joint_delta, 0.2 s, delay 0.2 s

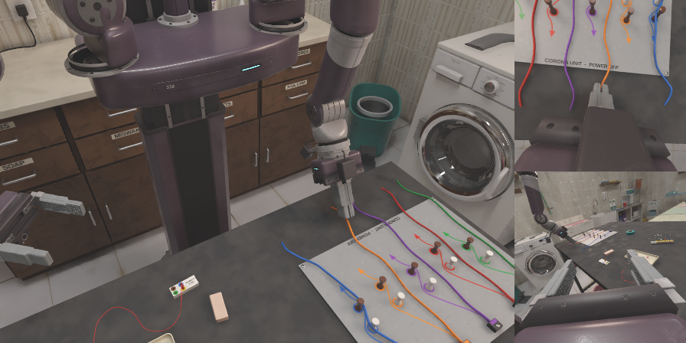R joints 81 52 91 13 -131 -102 -160, 254 -347 995, 62 78 -7, 79 -62 -2, 94. L joints -2 31 74 88 -2 -46 -1, 382 173 894, 54 -4 -84, -7 -100 0, 2. Torso joints 868. Base. Camera 762 -257 1475, -66 37 -66, 49 87 0

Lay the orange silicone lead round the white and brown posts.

R500499501500500501500500 L392353445626639571532498 B500500500
